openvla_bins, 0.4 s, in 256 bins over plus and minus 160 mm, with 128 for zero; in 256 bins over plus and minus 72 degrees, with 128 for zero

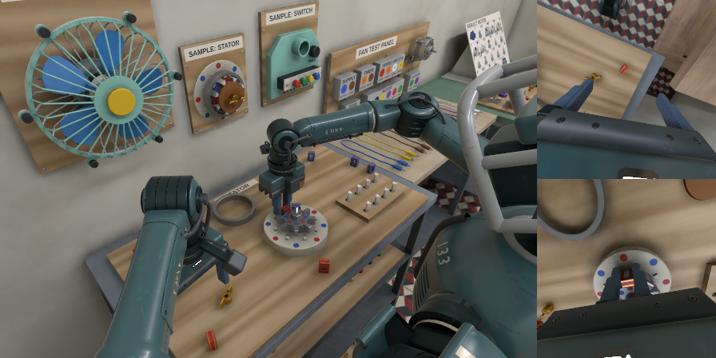R 34 74 876, 2 81 59, 75 -40 53, 21. L -117 195 557, 2 81 59, -64 46 -62, 110. Base. Camera 642, -1 -81 -59

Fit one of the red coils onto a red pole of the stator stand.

128 128 128 128 128 128 72 128 128 128 128 128 128 255 128 128 128
